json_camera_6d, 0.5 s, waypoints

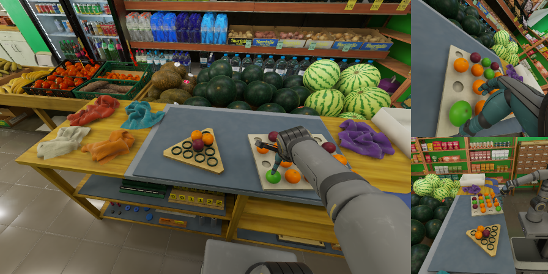R 261 100 572, -6 76 64, 65 -46 60, 73, tips 12 -4 105, 18 82 106, 3 82 106. Base. Camera 577, 0 -73 -69
{"arm": {"position": [0.261, 0.100, 0.572], "rotation": [-0.758, -0.451, 0.471, 0.650, -0.461, 0.604], "gripper": 0.073, "thumb": [0.012, -0.004, 0.105], "index": [0.018, 0.082, 0.106], "middle": [0.003, 0.082, 0.106]}, "base": [0.000, 0.000, 0.000]}

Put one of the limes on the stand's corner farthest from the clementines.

{"arm": {"position": [0.263, 0.121, 0.587], "rotation": [-0.756, -0.450, 0.476, 0.654, -0.480, 0.584], "gripper": 0.070, "thumb": [0.012, -0.001, 0.105], "index": [0.018, 0.080, 0.106], "middle": [0.003, 0.080, 0.106]}, "base": [0.000, 0.000, 0.000]}
